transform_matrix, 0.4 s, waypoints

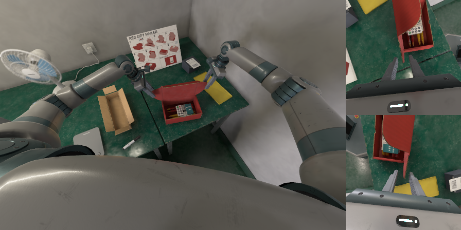R 720 -113 189, -4 22 -97, 94 34 4, 40. L 596 221 189, 16 -34 -93, -94 -34 -4, 40. Base. Camera 121 12 830, 46 8 -88, 16 -99 0
right matrix: -0.344 0.938 -0.043 0.720 0.912 0.345 0.224 -0.113 0.225 0.037 -0.974 0.189; gripper: 0.040
left matrix: 0.303 -0.939 0.162 0.596 -0.876 -0.342 -0.341 0.221 0.376 -0.039 -0.926 0.189; gripper: 0.040
base: 0.000 0.000 0.000

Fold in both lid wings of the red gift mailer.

right matrix: -0.345 0.938 -0.036 0.720 0.911 0.344 0.226 -0.111 0.224 0.046 -0.974 0.183; gripper: 0.000
left matrix: 0.302 -0.938 0.169 0.597 -0.876 -0.343 -0.340 0.220 0.377 -0.045 -0.925 0.183; gripper: 0.000
